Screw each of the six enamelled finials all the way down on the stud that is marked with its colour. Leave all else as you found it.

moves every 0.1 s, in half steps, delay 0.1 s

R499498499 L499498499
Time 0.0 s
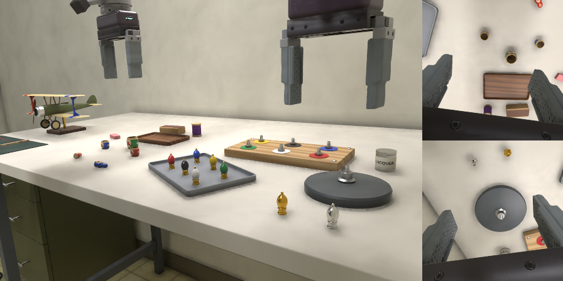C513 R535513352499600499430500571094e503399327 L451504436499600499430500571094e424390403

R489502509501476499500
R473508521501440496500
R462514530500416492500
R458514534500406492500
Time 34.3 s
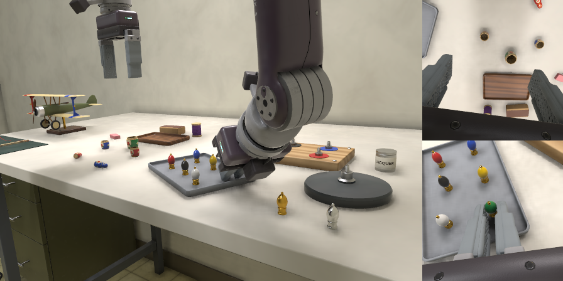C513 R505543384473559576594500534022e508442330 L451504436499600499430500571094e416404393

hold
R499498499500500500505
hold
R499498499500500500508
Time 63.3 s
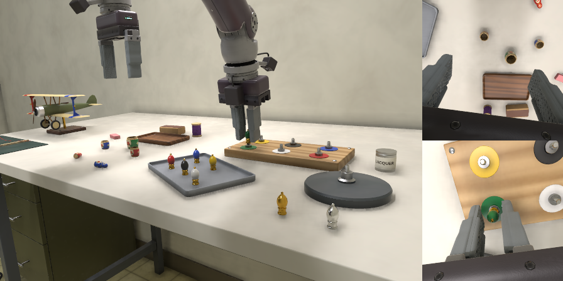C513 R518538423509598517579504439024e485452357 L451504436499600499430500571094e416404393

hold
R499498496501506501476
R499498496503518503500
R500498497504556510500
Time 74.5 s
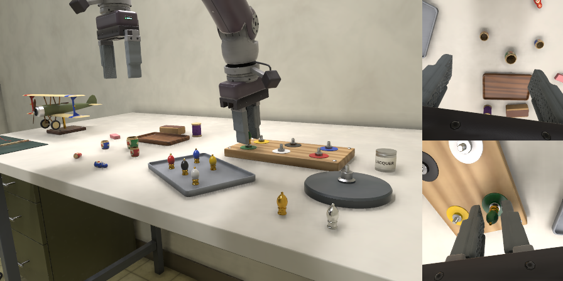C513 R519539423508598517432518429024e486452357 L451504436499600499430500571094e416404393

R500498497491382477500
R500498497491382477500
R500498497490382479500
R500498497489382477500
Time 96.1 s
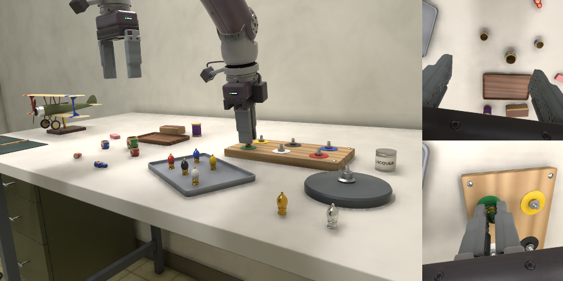C513 R518539423508598516562482576013e485453357 L451504436499600499430500571094e415405392

R501500496504542507500
R501502496503528506500
R501502496501514501500
hold
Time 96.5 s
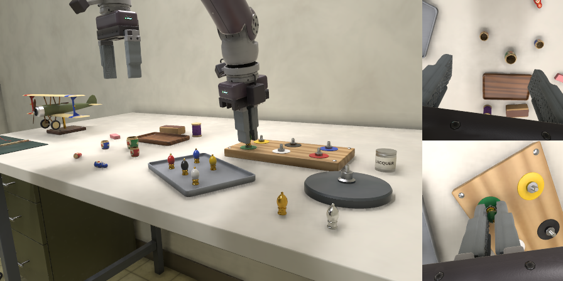C513 R518539423508598517581484556012e486454357 L451504436499600499430500571094e415405392

hold
R500498497500500500500
hold
hold
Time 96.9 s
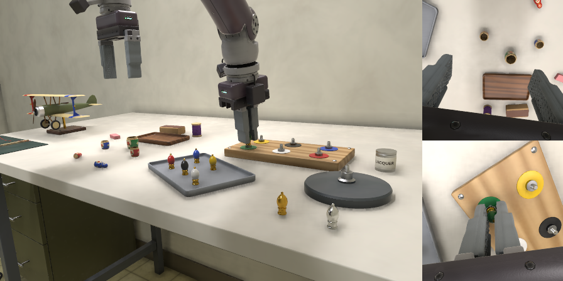C513 R518539423508598516583484554012e486454357 L451504436499600499430500571094e415405392

hold
R500498497501500499518
hold
R501500496
hold
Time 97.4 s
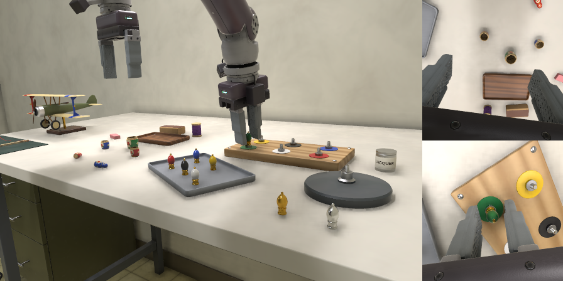C513 R519539423508598517583484554030e485453357 L451504436499600499430500571094e415405392

R499498496500500500506
R497478497
R499456496500496500500
R494448489496468493500
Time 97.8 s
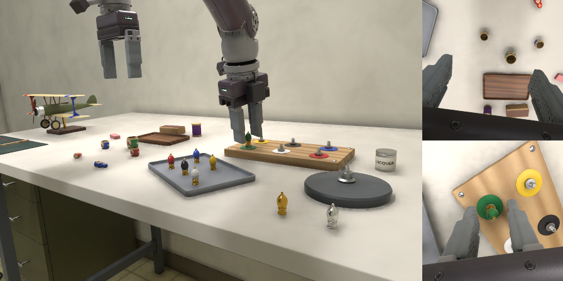C513 R518537423508598517583484554036e485452357 L451504436499600499430500571094e415405392

R487454476489434486500
R480466466486412483500
R477478458484404482500
R474488452483402483500
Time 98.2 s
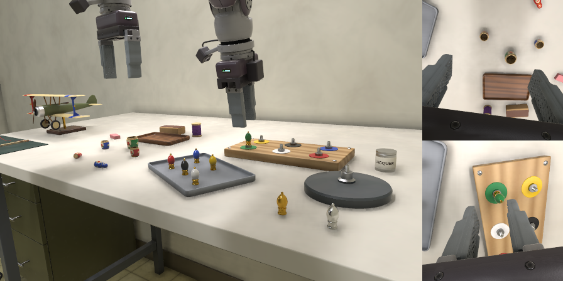C513 R515528417510598514536483592036e482437354 L451504436499600499430500571094e415405392

R473494451480400483500
R470496451479400485500
R472498452479402487500
R473498451480402489500
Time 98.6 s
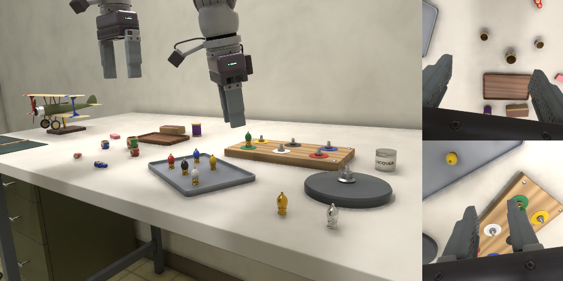C513 R510527408513599510471494596036e480430351 L451504436499600499430500571094e415405392

R473500451479402490500
R473500451479402490500
R473498453477402492500
R472498452477402492500
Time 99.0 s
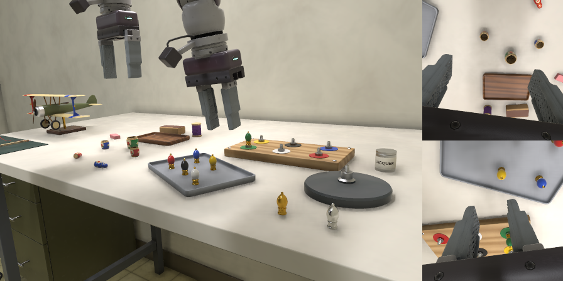C513 R504527398514599505415510551036e476424348 L451504436499600499430500571094e415405392

R472498452476402493500
R473500451476402496500
R474502452476402496500
R474504452476402496500
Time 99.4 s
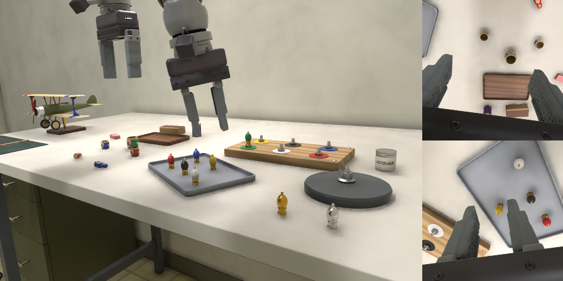C513 R497528387517599499406516469036e472417345 L451504436499600499430500571094e416405392

R473508453476404499500
R477516461475404500500
R481528468475406500500
R489536480482430501500
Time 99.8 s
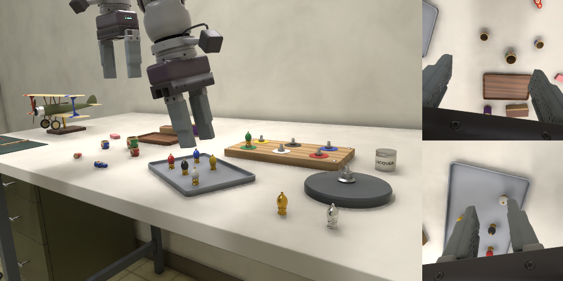C513 R493530379519598495444507418036e469416344 L451504436499600499430500571094e416405392

R496538490490462501500
R500526497497486500500
hold
R500498497500500500500
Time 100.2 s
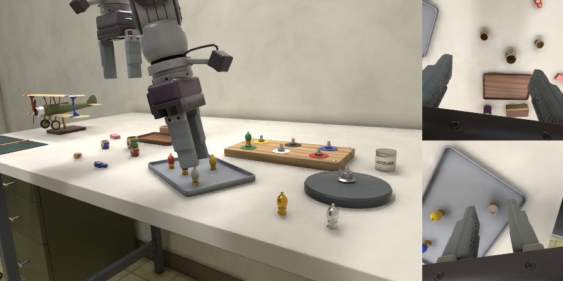C513 R492537378520598493467500406036e470421347 L451504436499600499430500571094e416405392

hold
hold
R499518499500500500495 Le497510497
R499536499500500500492
